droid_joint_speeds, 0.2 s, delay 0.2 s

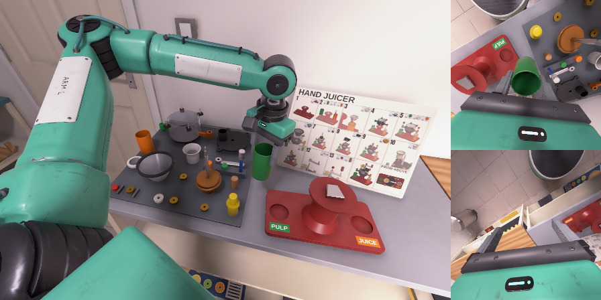R joints 7 117 24 121 -50 100 -141, 361 -389 381, 0 0 -100, 0 100 0, 110. L joints 119 46 -111 115 107 -83 51, 511 207 207, 1 1 -100, 21 98 1, 55. Torso joints 545. Base. Head 36 40. Camera 122 50 565, 62 45 -64, 59 -81 0

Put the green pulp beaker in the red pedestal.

[0.00, 0.01, 0.01, 0.00, 0.01, 0.00, 0.00, 0.00, -0.30, -0.30, -0.07, 0.00, -0.27, 0.26, 0.28, 0.58, -0.001, 0.000, 0.000, 0.00, 0.00, 0.00]
